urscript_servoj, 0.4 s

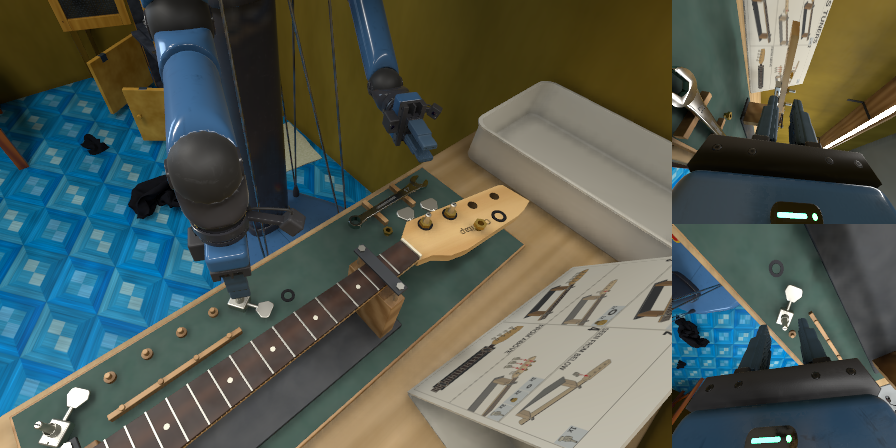R joints 23 -2 97 0 -96 95, 398 -351 100, 0 1 -100, 88 -47 -1, 40. L joints -24 -22 78 -3 35 -88, 406 64 134, 90 -43 0, 0 0 100, 20. Torso joints 830. Base. Camera 697 -456 605, -44 44 -78, 66 75 6
servoj([0.4063, -0.0270, 1.6933, 0.0065, -1.6713, 1.6541]) # right
rq_move(147) # right
servoj([-0.4149, -0.3918, 1.3605, -0.0536, 0.6028, -1.5301]) # left
rq_move(201) # left
set_torso([0.830])
set_base([0.000, 0.000, 0.0000])

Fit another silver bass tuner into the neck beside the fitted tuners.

servoj([0.4286, -0.0285, 1.6787, 0.0005, -1.6527, 1.6285]) # right
servoj([-0.4162, -0.3918, 1.3605, -0.0507, 0.6029, -1.5327]) # left
set_base([0.000, 0.000, -0.0002])
